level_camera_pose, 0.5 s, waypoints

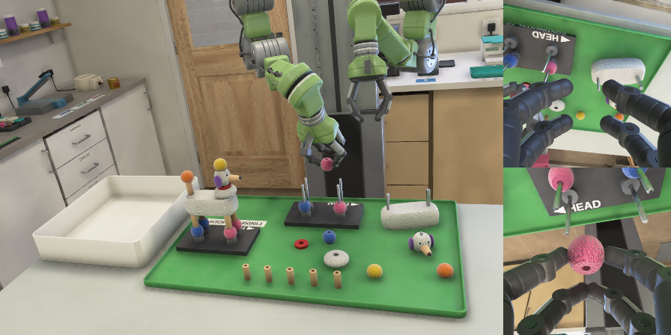R 123 474 1098, 23 87 44, -88 -1 47, 26, tips 19 -21 146, 18 20 146, -18 5 146, -18 -5 146. L 239 400 1142, -6 94 -33, 99 1 -16, 24, tips 18 20 147, 18 -20 147, -18 -21 147, -18 21 146. Base. Camera 647, -6 40 92, 99 15 0
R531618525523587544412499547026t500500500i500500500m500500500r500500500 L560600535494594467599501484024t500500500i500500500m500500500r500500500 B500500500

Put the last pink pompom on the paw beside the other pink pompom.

R539624525524586544412500548011t500512496i500482494m500479489r500520489 L560601536494594466599500484024t500500501m500499500
